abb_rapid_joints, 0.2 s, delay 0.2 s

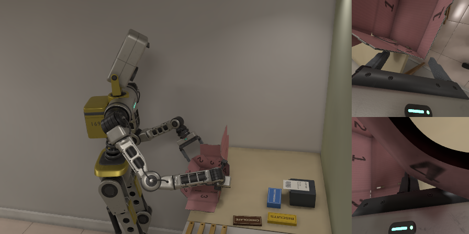R joints 31 27 -28 70 79 -72 -70, 518 -151 845, 15 70 -70, 97 -23 -3, 2. L joints -3 7 -14 122 18 -82 -79, 407 104 877, 48 -34 -81, -85 5 -53, 103. Torso joints 474. Base. Camera 408 -1735 1897, -5 92 -39, 100 3 -6
T_ROB_R: MoveAbsJ [31.3,27.2,-27.5,69.6,78.5,-72.5,-69.5], vmax, fine, tool0;
T_ROB_R: g_MoveTo 2.2;
T_ROB_L: MoveAbsJ [-3.0,7.3,-14.2,122.0,17.6,-82.3,-79.0], vmax, fine, tool0;
T_ROB_L: g_MoveTo 102.6;
Set_torso [474.4];
Set_base [0.0,0.0,0.0];

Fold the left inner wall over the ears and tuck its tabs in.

T_ROB_R: MoveAbsJ [31.1,27.0,-27.8,69.2,78.1,-72.1,-69.7], vmax, fine, tool0;
T_ROB_R: g_MoveTo 0.0;
T_ROB_L: MoveAbsJ [12.4,3.1,-25.2,110.5,3.8,-93.6,-76.2], vmax, fine, tool0;
T_ROB_L: g_MoveTo 105.7;
